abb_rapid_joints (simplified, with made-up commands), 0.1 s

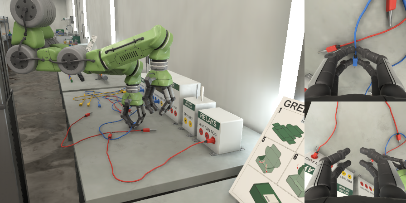R joints 24 -16 93 34 124 143 -32, 468 -371 147, 0 0 -100, -67 75 0, 22, tips 18 -19 147, 18 19 146, -18 19 147, -18 -19 146. L joints -47 11 58 23 36 -112 48, 430 -177 23, 0 0 -100, -82 58 0, 0, tips 18 9 145, 18 -7 145, -18 -11 146, -18 12 146. Torso joints 757. Base. Camera 117 -1219 454, 34 89 -29, 93 -36 0
T_ROB_R: MoveAbsJ [24.0,-16.4,93.0,33.9,123.9,143.0,-32.0], v10, fine, tool0;
T_ROB_R: g_MoveTo 22.3;
T_ROB_R: Set_thumb [18.4,-19.2,146.8];
T_ROB_R: Set_index [18.4,19.1,146.4];
T_ROB_R: Set_middle [-18.4,18.7,146.8];
T_ROB_R: Set_ring [-18.4,-19.3,146.4];
T_ROB_L: MoveAbsJ [-47.1,11.5,57.8,22.6,36.3,-111.8,48.3], v10, fine, tool0;
T_ROB_L: g_MoveTo 0.0;
T_ROB_L: Set_thumb [18.3,8.9,144.8];
T_ROB_L: Set_index [18.4,-7.1,144.8];
T_ROB_L: Set_middle [-18.4,-11.2,145.7];
T_ROB_L: Set_ring [-18.4,11.8,146.1];
Set_torso [757.0];
Set_base [0.0,0.0,0.0];

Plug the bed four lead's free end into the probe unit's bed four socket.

T_ROB_R: g_MoveTo 22.8;
T_ROB_R: Set_thumb [18.1,-19.7,147.0];
T_ROB_R: Set_index [18.4,19.5,146.5];
T_ROB_R: Set_middle [-18.4,19.3,146.7];
T_ROB_R: Set_ring [-18.4,-19.0,146.3];
T_ROB_L: MoveAbsJ [-47.2,11.5,57.9,22.5,36.4,-112.0,48.5], v10, fine, tool0;
T_ROB_L: Set_thumb [18.3,-7.1,136.8];
T_ROB_L: Set_index [18.4,16.9,131.3];
T_ROB_L: Set_middle [-18.4,16.3,131.2];
T_ROB_L: Set_ring [-18.4,-16.7,131.1];
Set_base [0.1,0.2,0.0];
